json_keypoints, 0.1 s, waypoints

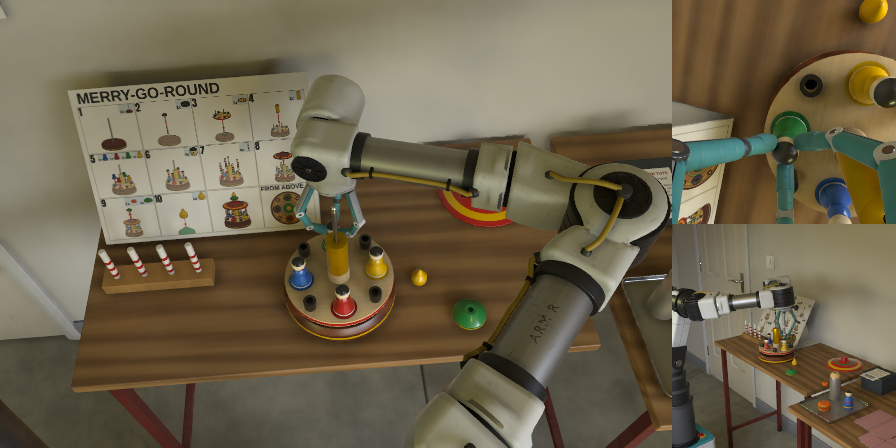R 574 -219 113, 7 3 -100, -92 38 -6, 17, tips 0 -13 198, 13 9 198, -13 9 199. Base. Camera -40 -152 979, 58 -7 -81, -18 -98 -4
{"arm": {"points": [564.9, -222.9, 232.7, 590.8, -226.2, 114.2, 556.9, -212.4, 112.0], "thumb": [0.0, -13.1, 197.9], "index": [12.5, 8.7, 198.3], "middle": [-13.3, 8.9, 198.6]}, "base": [0.0, 0.0, 0.000]}

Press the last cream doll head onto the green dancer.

{"arm": {"points": [563.3, -223.7, 235.9, 588.2, -225.8, 117.3, 556.7, -212.9, 115.3], "thumb": [0.0, -13.7, 198.4], "middle": [-13.8, 8.9, 199.1]}, "base": [0.1, -0.1, 0.000]}
